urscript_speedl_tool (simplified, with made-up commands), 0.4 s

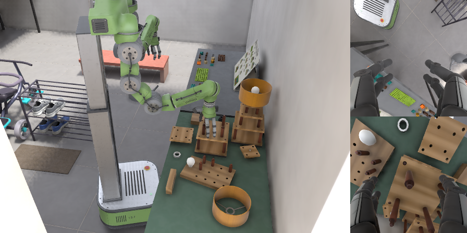R 190 1057 1344, 0 100 0, -21 0 98, 126, tips 18 -74 147, 18 74 147, -18 74 146, -18 -74 146. L -148 963 2072, 0 100 0, -53 0 85, 69, tips 18 43 147, 18 -43 147, -18 -43 146, -18 43 147. Base. Camera 1228, 1 59 81, 100 -1 0

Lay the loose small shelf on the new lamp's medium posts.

right: speedl(in_tool([0.000, 0.002, -0.070, 0.00, 0.00, 0.00]), a=5)
right: rq_move(0)
right: set_thumb([0.000, 0.000, 0.000])
right: set_index([0.000, 0.000, 0.000])
right: set_middle([0.000, 0.000, 0.000])
right: set_ring([0.000, 0.000, 0.000])
left: speedl(in_tool([0.000, 0.000, 0.000, 0.00, 0.00, 0.00]), a=5)
left: rq_move(114)
left: set_thumb([0.000, 0.000, 0.000])
left: set_index([0.000, 0.000, 0.000])
left: set_middle([0.000, 0.000, 0.000])
left: set_ring([0.000, 0.000, 0.000])
set_base([0.000, 0.000, 0.000])
